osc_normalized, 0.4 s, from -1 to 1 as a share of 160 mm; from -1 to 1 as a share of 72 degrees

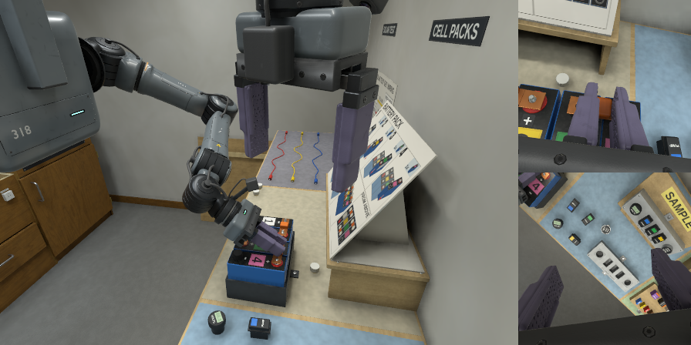R 604 -217 453, 2 6 -100, 85 -53 -1, 94. L 557 20 128, 83 -1 -56, -1 -100 0, 17. Base. Camera 621 -468 563, -19 87 -45, 98 20 -2

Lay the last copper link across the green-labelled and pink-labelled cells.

[0.000, 0.000, 0.000, 0.000, 0.000, 0.000, -1.00, 0.000, 0.002, -0.008, 0.000, 0.000, 0.000, 0.32, 0.000, 0.000, 0.000]
